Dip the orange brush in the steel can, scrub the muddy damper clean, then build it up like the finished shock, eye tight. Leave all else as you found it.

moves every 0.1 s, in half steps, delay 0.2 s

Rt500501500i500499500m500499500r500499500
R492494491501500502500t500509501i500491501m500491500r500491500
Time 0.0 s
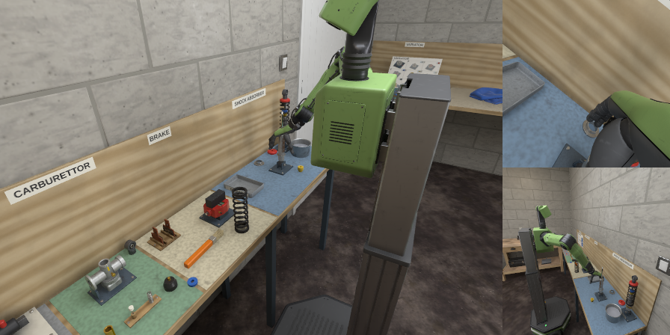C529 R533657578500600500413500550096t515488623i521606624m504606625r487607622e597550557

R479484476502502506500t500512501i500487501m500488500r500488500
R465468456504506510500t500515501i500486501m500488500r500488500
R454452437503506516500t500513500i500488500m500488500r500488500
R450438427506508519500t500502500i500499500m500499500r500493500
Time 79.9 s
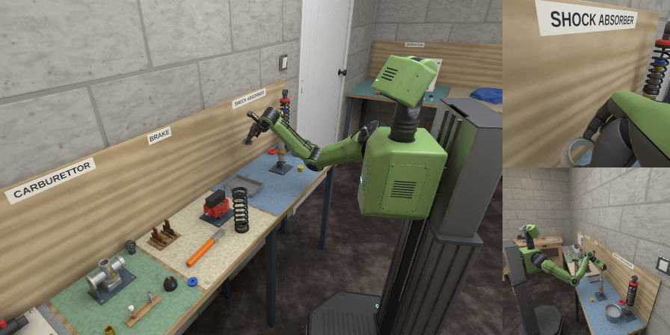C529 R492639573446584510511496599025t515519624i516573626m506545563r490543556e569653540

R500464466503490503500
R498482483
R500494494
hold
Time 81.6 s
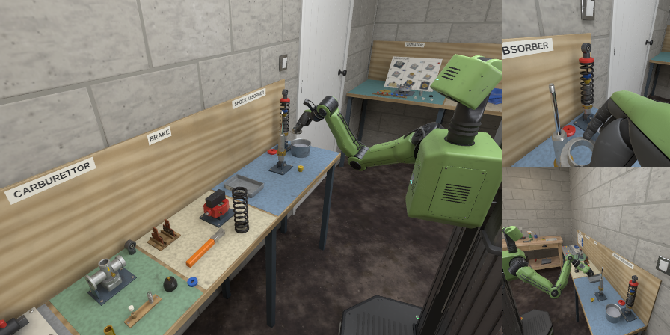C529 R559628575445582519522492597025t515519624i516573626m506545563r490543556e625651535

hold
hold
hold
hold
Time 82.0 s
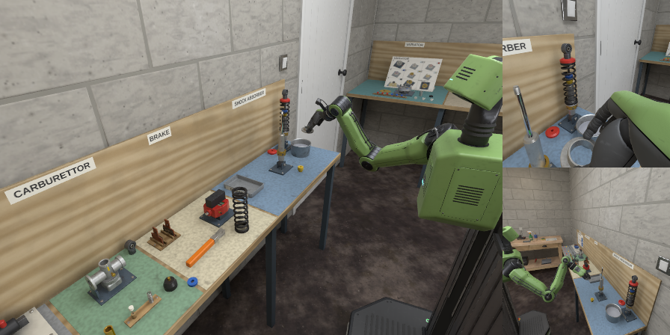C529 R564629575446582520524492597025t515519624i516573626m506545563r490543556e628651534

hold
hold
R489484512499500498500
R480466525496498498500
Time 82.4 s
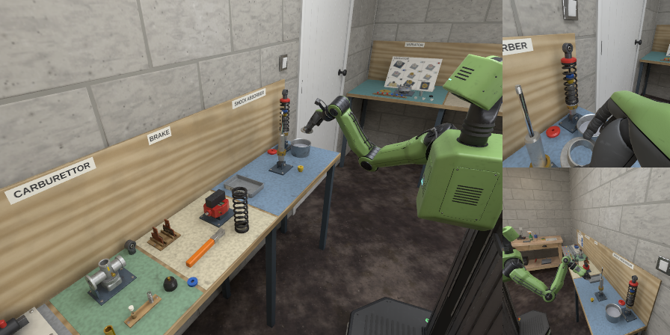C529 R564628575446582520524492597025t515519624i516573626m506545563r490543556e628651534

R466446537495494497500
R455434546493490495500
R449426554493484492500
R446430557492480491500
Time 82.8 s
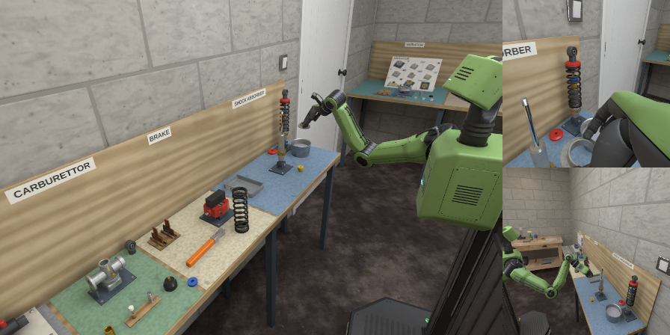C529 R560622580447583516521494598025t515519624i516573626m506545563r490543556e622644535

R448442550494478490500
R453454541496476490500
R467470526499482493500
R481482514500490497500
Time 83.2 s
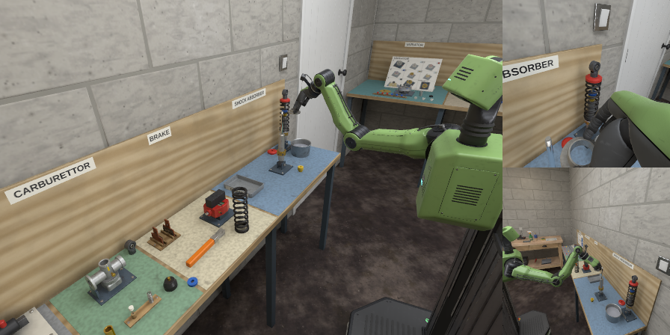C529 R549608591451587504507500600025t515519624i516573626m506545563r490543556e608624536

hold
hold
R499500498
hold
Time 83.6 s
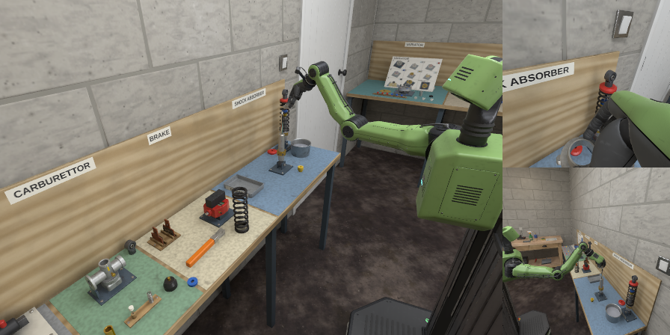C529 R544604594454589499498500600025t515519624i516573626m506545563r490543556e605615535

hold
hold
R483508499500496500500
R465518499500492500500
R459534498
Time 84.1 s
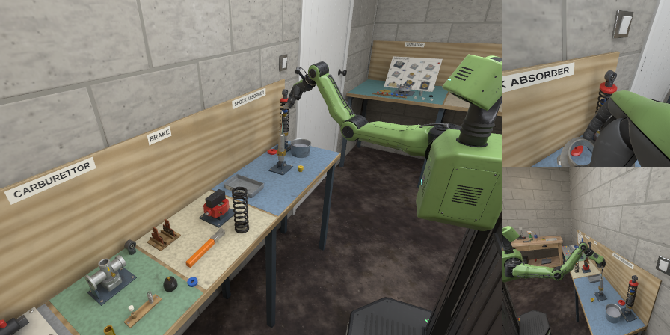C529 R544604594454589499498500600025t515519624i516573626m506545563r490543556e605615535

R466550498500496500500
R479574497500502500500
R493592498501508502500
R500598500500508500500
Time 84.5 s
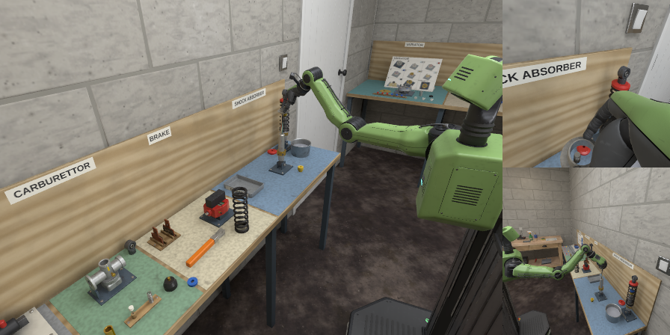C529 R536613594454589497494500600025t515519624i516573626m506545563r490543556e603620533

R502590499500508500500
R502568499
R502546499
R500530500500502500500
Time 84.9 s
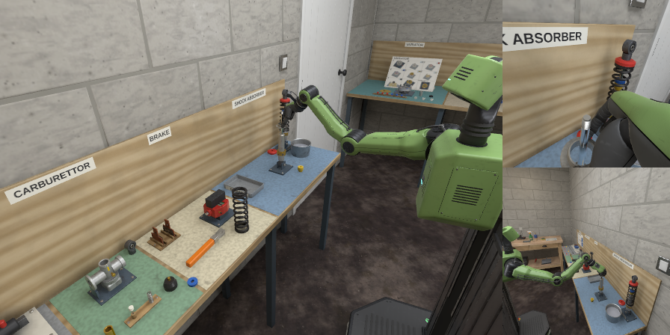C529 R535631594454589500499500600025t515519624i516573626m506545563r490543556e606631532

R500530500
R499538498
R500550497500502500500
R502564499
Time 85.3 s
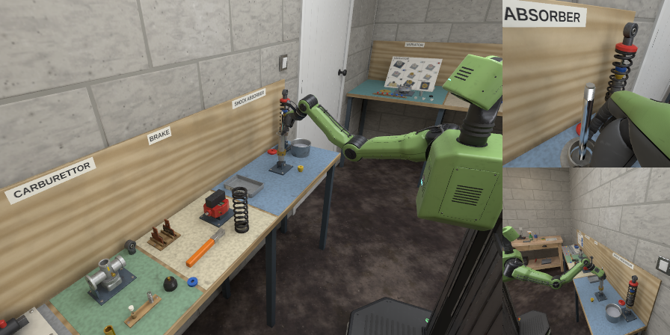C529 R536640594454589501501500600025t515519624i516573626m506545563r490543556e608637531

R500574500500502500500
R500570500
R499554498
R500534497
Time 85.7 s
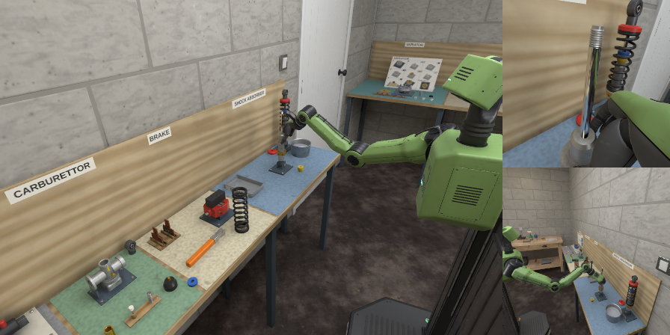C529 R536653594454589501502500600025t515519624i516573626m506545563r490543556e612644529

R502518499
R500506500
hold
hold
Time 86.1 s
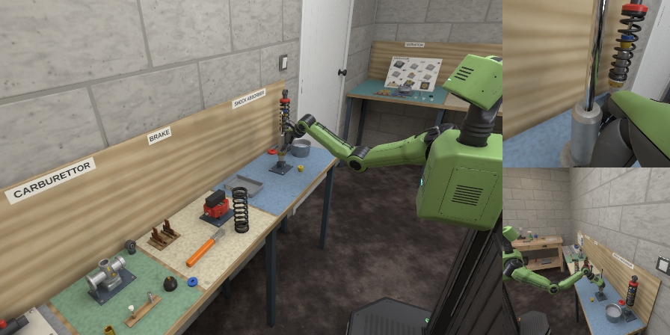C529 R536662594454589501502500600025t515519624i516573626m506545563r490543556e613648528

R502502499t501514497i501486497m500500501r500499500
Rt500505499i500496499m500499505r500498504
R504500499t499494500i499507500m500500506r500498507
R506500500t499490500i499511500m500498508r500500507
R521496500503502497500t499489500i499512500m500500507r500499506
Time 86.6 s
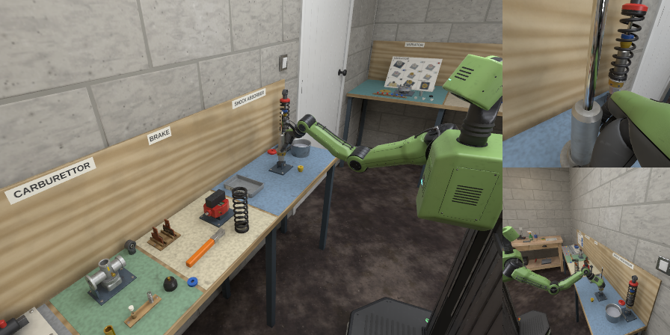C529 R536662593454589501503500600024t516519624i516573626m506544564r490542557e614648528

R538494499506504498500t500492500
R559494494507508496500t500498500i500502500
R570502490506512495500m500500501
R575528477499514490500i500499500
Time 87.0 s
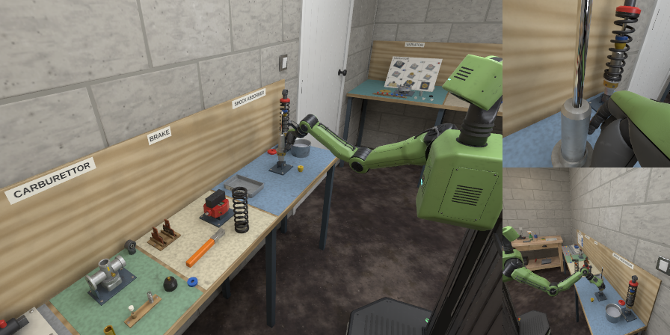C529 R540661594455589504504498600040t515509624i515585625m506543573r490541565e617650528

R576554466494516490500
R566558464491516489500
R553548470492512491500
R534532478495508494500
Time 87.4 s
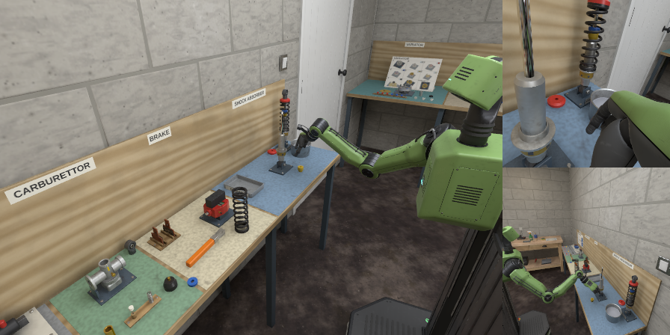C529 R556667589461592508514497599040t515509624i515585626m506543574r490540566e630658529

R518518487496504495500
R506508495
R502502499
R500500500500500500500
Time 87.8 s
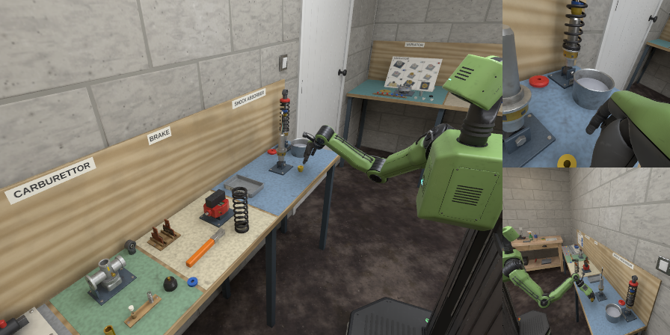C529 R565674585466594507520500598040t515509624i515584625m506543574r490540566e637663528

hold
R498504501t500504500i500496500
R491524502500496500500
R483544502500492500500t500504500i500495500
R479552503500490500500t500504500i500495500
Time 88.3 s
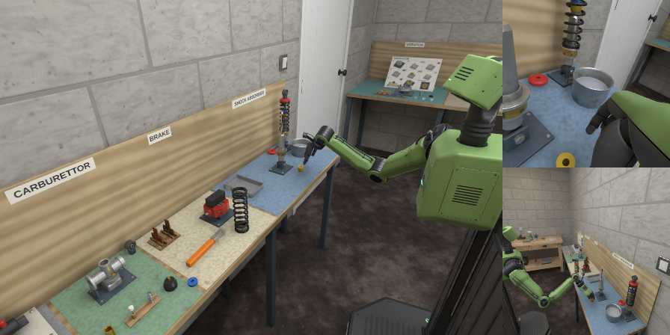C529 R565675585466594507520500598037t515511624i515582625m506543574r490540566e637663527

R481550503500490500500
R487536500500492500500t500504500
R493520501i500496500
Rt501507499i501491499m500500498r500500498
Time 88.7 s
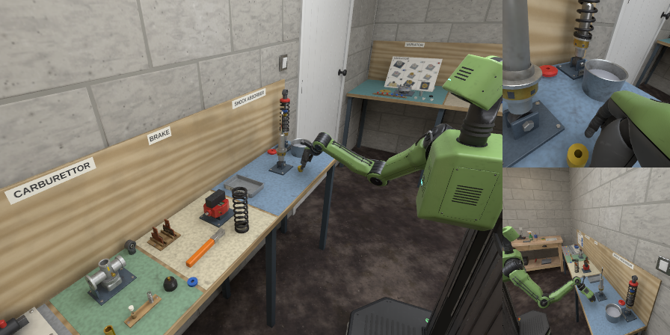C529 R561685585466594505514500599031t515515624i515577626m506543574r490540566e636665525

R500500500t500501500i501500500m499500500r500500501
Ri500503500m500500501r500500501
Rm500500501
Rt500503500i499496500
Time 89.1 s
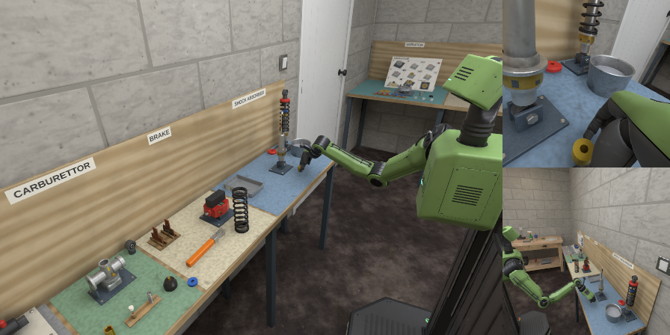C529 R560687585466594504512500599023t515520624i516572625m506543573r490540565e636666524

Rt500505500
Rt500505500i500495500
Rt500504500i500495500
Rt500504500i500495500
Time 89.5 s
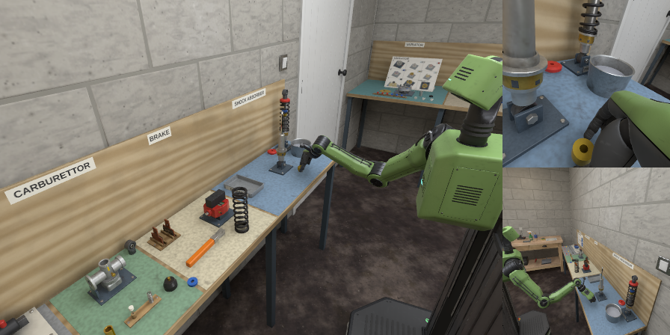C529 R560687585466594504512500599022t515521624i515572625m506543574r490540566e636666524

Rt500504500i500495500
Rt500504500i500494500
Rt500502499i500496499
Rt500508498i501492497m500500498r500500498
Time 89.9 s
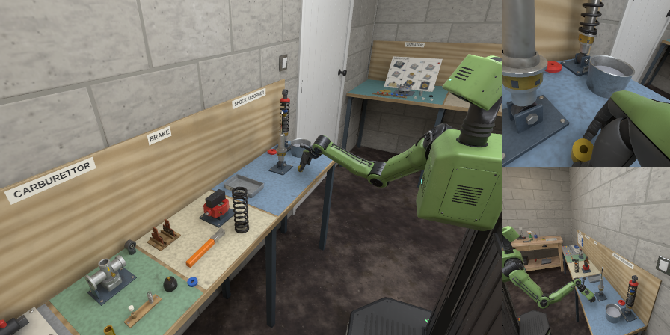C529 R560687585466594504512500599015t515525624i515568626m506543574r490540566e636666524

Rt501513497i502487496m500500497r500500497
Rt501515496i502487496m500500497r500500497
Rm500500497r500500497
Rm500500497r500500497
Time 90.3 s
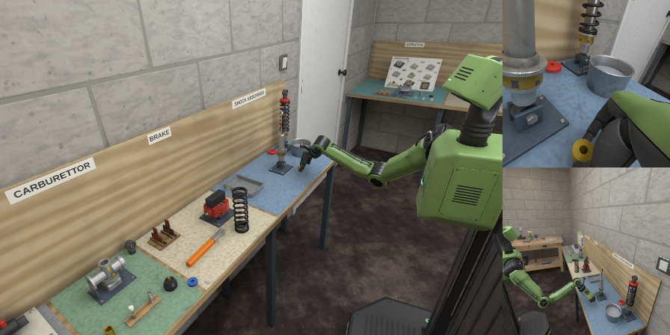C529 R560687585466594504512500599014t515525624i515565625m506543572r490540565e636666524

Rt502514497i502487497m500500497r500500497
Rm500500497r500500497
R500496500
R504478499500502500500i502486496m500500497r500501497
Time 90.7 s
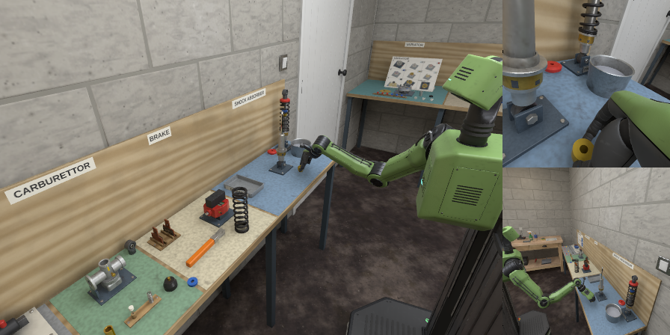C529 R560687585466594504512500599013t515526624i515566625m506544569r490540561e636666524

R507454499500506500500
R508428503500508497500m500500497
R504410510499506496500m500501498r500501499
R490392519498502494500
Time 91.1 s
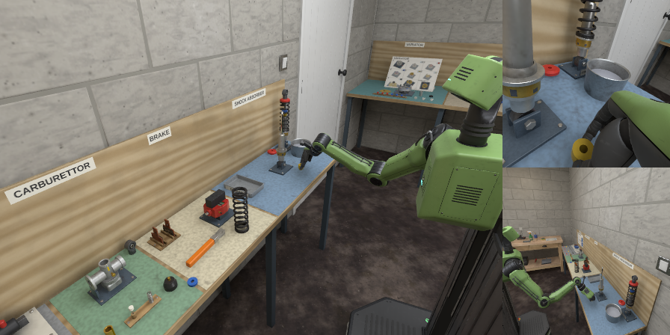C529 R561683585466594505514500599013t515527624i516566625m506544565r490541557e636664525

R480382525495494491500
R475376529493490492500
R474376528493486492500
R474378525493482495500
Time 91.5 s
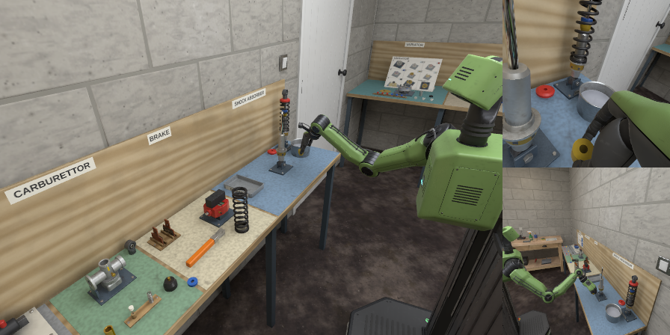C529 R559661589470595503515501599013t515527624i516566625m506544563r490542556e626653531

R473376521495478497500
R469376516497476500500
R465376512500472503500
R454384505502470506500
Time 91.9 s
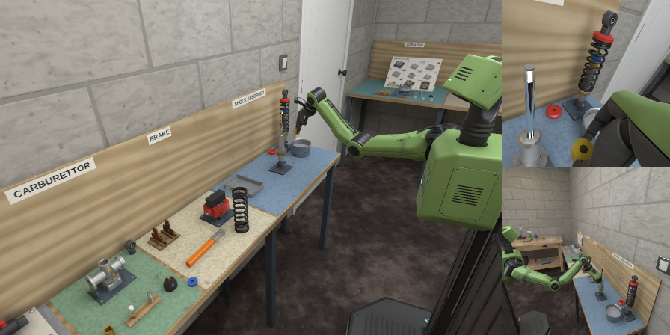C529 R554635594474596495502506600013t515527624i516566625m506545563r490542556e612632536

R445396500505472509500
R439424494506478510500
R442452492508484512500
R457476493507492508500
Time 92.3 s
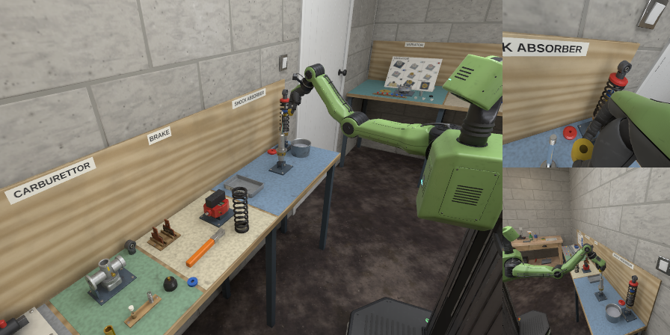C529 R544610595472595489481505598013t515527624i516566625m506545563r490542556e604609535

R476490497504496505500
hold
R497498500501500502500
hold
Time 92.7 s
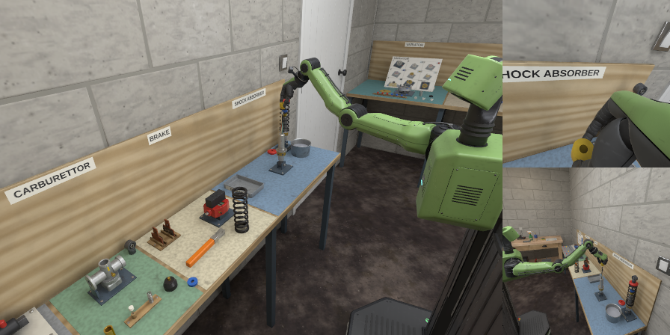C529 R536603594467594490473500596013t515527624i516566625m506545563r490542556e601602533

hold
hold
hold
R500512497500504500500t503513497m500501499r499501499
R500522497500506500500
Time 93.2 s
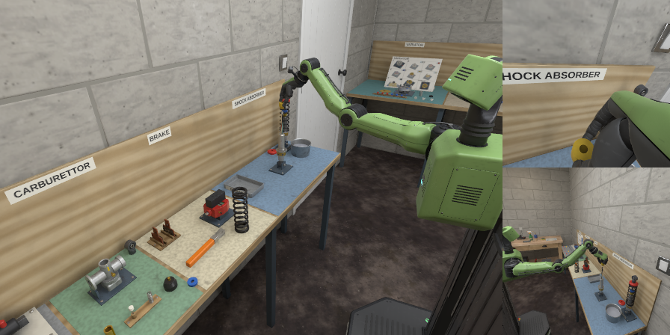C529 R535603594467594491473500596013t515527624i516566625m506545563r490542556e601602532

R500524500
R500524500500504500500
R502536499500506500500
R502552499500508500500
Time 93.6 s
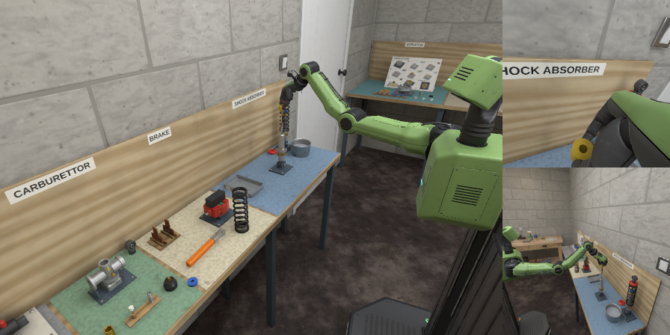C529 R535608594466594492476500597014t516526624i516566625m506545562r489543555e601607533

R500564500500510500500
R499570498500510500500
R499572498500508500500
R499570498500508500500
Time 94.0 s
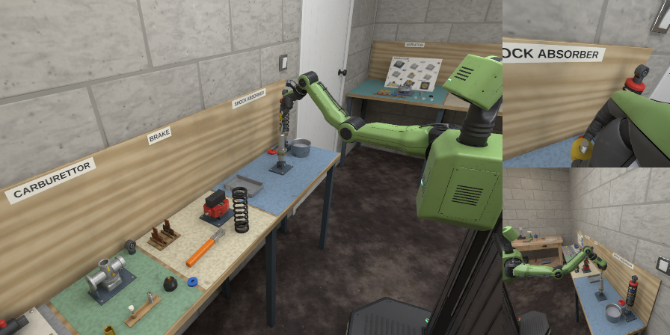C529 R535619594466594494482500598014t516526624i516566625m506545562r489543555e602616532

R502562499500506500500
R502548499500504500500
R500530500
R499516498500502500500
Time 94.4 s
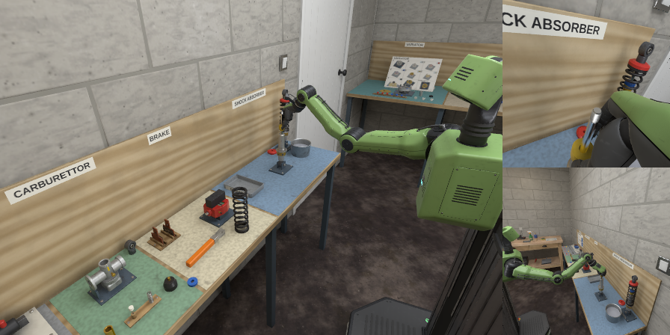C529 R535633593466594496487500599014t516526624i516566625m506545562r489543555e604627532

hold
hold
R500500500
hold
